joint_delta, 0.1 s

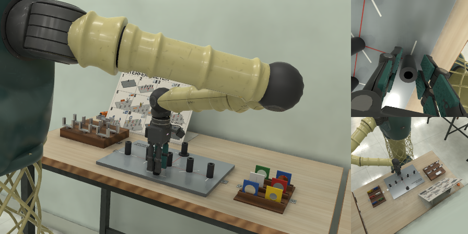R joints 75 62 76 129 67 74 -26, 513 -242 41, 0 0 -100, -99 -13 0, 35. Torso joints 822. Base. Camera -590 -910 590, 84 47 -28, 51 -86 9

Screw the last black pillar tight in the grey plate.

R524498474500505489244500 B500500500
